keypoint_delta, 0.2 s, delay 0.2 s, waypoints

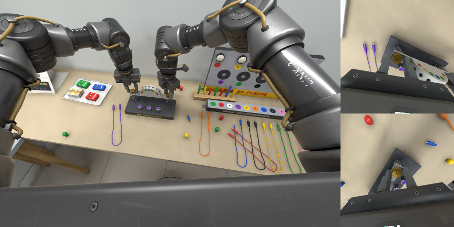R -9 532 457, 0 100 0, 62 0 -78, 33. L -197 531 484, 0 100 0, 100 0 5, 33. Base. Camera 641, 0 84 54, 100 0 0

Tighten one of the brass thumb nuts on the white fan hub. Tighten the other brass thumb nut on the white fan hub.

R499500500493500493507500506 L500501500498499510501499490 B500500500
